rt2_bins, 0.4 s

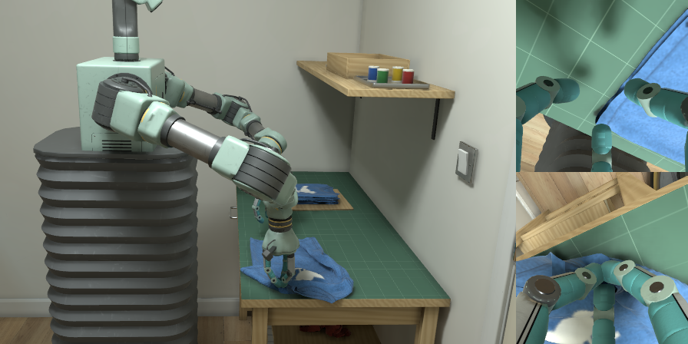R 428 -152 34, 7 1 -100, -55 84 -3, 0, tips 0 -5 147, 6 2 148, -8 6 146. L 422 201 74, 0 0 -100, 89 -46 0, 42, tips 0 29 147, 25 -15 146, -25 -15 147. Base. Camera 277 -1345 672, 6 96 -28, 100 -6 3

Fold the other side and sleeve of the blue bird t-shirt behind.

0 128 128 128 128 128 128 189 128 128 128 128 128 128 128 128 128 127 114 115 128 128 125 180 128 128 128 128 128 128 128 128 128 128 128 128
